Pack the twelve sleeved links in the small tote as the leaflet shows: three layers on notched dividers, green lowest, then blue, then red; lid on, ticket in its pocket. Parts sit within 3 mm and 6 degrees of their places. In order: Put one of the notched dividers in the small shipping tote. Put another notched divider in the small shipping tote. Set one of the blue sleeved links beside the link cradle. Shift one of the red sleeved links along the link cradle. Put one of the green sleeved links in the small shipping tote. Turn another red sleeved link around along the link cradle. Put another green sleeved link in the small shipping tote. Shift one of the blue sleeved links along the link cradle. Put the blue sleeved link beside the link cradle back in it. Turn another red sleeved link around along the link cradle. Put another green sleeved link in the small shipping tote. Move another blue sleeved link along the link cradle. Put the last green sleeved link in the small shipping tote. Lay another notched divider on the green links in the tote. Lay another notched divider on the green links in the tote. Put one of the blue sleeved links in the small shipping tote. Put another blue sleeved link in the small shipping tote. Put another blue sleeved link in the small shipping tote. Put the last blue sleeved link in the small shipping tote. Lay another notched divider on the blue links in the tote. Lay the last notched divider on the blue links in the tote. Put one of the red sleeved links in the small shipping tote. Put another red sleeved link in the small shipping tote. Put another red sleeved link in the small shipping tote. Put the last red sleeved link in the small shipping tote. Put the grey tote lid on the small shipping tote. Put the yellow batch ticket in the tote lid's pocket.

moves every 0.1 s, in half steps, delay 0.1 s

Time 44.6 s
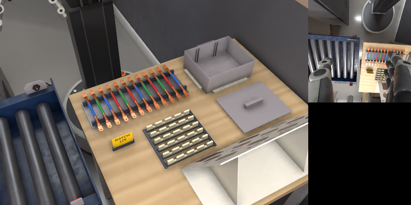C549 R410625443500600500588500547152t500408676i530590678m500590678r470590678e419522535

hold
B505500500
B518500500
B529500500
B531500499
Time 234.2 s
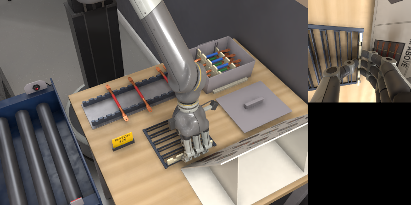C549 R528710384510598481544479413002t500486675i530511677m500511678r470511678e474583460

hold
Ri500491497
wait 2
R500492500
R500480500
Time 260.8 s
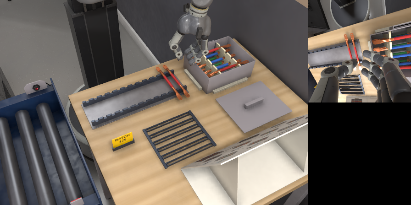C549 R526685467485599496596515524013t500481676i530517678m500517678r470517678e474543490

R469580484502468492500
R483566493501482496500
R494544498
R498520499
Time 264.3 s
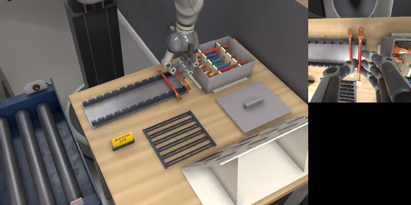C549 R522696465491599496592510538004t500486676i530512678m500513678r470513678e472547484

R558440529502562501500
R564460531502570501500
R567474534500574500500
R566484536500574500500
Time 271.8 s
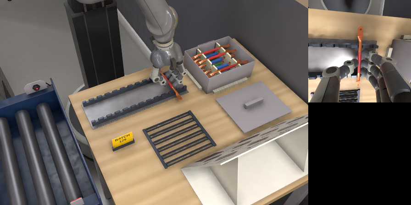C549 R512708460510599505589489545004t500485675i530512678m500512678r470513678e456555471

hold
R500492500
R500480500
R502466501500502500500
R508454502500508500500
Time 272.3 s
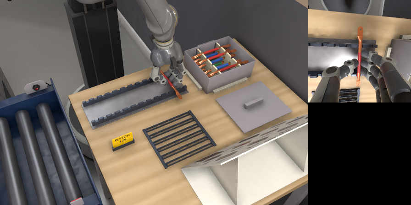C549 R513706460510599505589489545004t500485675i530512678m500512678r470513678e455554472

R525438508500522500500
R543428516500538500500
R564434524500554500500
R576448526500564500500
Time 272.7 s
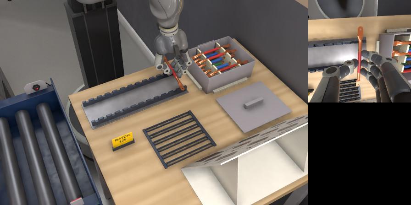C549 R518693462511599503595489529004t500485675i530512678m500512678r470513678e454545480

R582462526502570501500
R584472526501572498500
R583482528501570498500
R583488528501570498500
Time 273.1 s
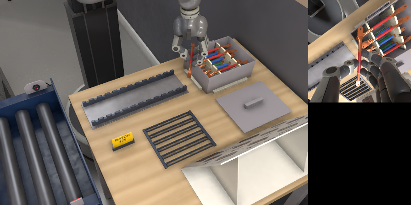C549 R535684468511599497597489477004t500485675i530512678m500512678r470513678e468539492

R581498528498572499500e574510538
R582504526498570499500e577516537
R576512524498564499500e575522536
R566520523499556497500
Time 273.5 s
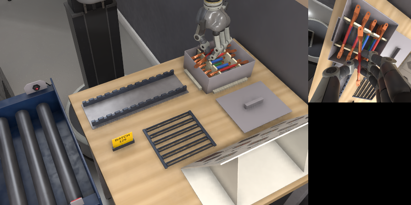C549 R554683474508599492571489430004t500485675i530512678m500512678r470513678e485541500

R543526516499538497500
R523524507498522499500
R510514503
hold
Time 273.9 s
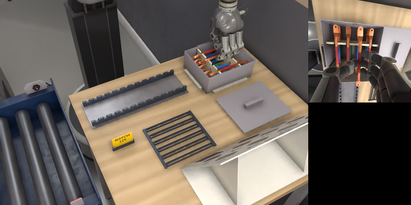C549 R564688477505599489546488412004t500485675i530512678m500512678r470513678e496547504

hold
R498500499501500498500
hold
hold
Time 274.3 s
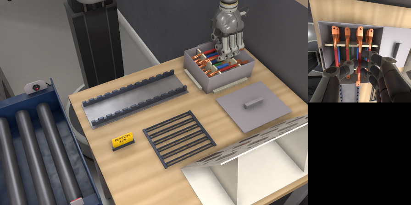C549 R565688477506599489545488412004t500485675i530512678m500512678r470513678e497547504

R500514500500502500500
R501530498
R501534498
R501528498
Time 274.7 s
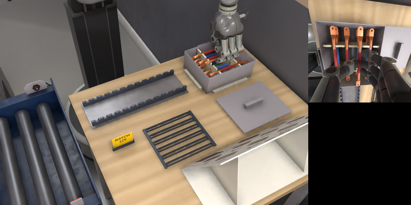C549 R565692477506599489544488411004t500485675i530512678m500512678r470513678e499549504

R498520499
R498516499
R500510500
Rt500511496i500493497m500495498r500494498
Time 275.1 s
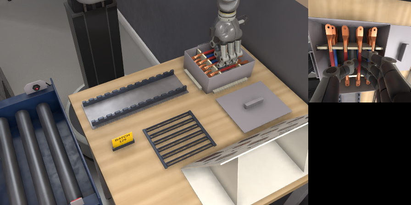C549 R565697477506599489544488411004t500485675i530512678m500512678r470513678e501552503

Rt500504498i500498499m500498499r500498499
Rt500499500i500501500m500501500r500501500
Rt500498500i500502500m500502500r500502500
Rt500498500i500502500m500503500r500502500
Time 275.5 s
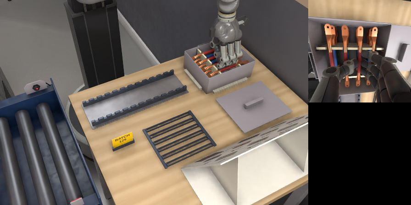C549 R565697477506599489544488411006t500484676i530513678m500513678r470513678e501552503

Ri500502500m500502500r500502500
hold
hold
R499490502
